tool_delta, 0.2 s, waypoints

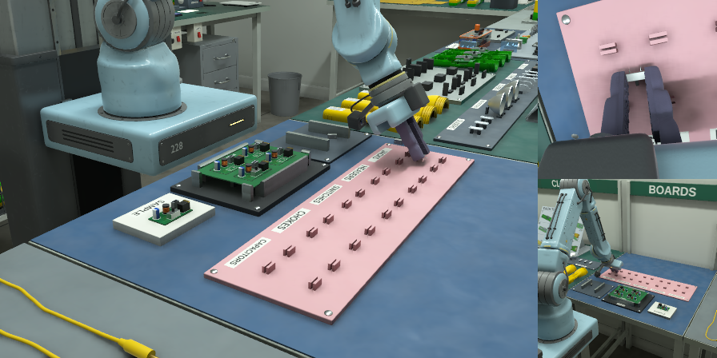R 238 300 848, 46 83 -30, -55 0 -84, 14. Base. Camera 319, 0 38 92, 100 0 0

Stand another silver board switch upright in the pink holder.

R508508487500492500486 B500500500
